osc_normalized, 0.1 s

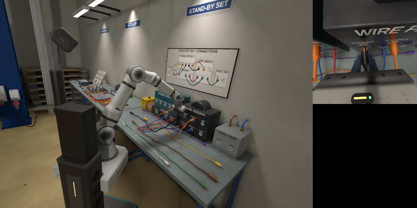R 515 -444 149, 37 -29 -88, -60 -80 1, 20. Base. Camera -637 -457 616, 93 19 -31, 23 -97 7

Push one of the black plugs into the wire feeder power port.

[0.013, -0.007, -0.001, 0.000, 0.000, 0.000, 1.00, 0.000, 0.000, 0.000]
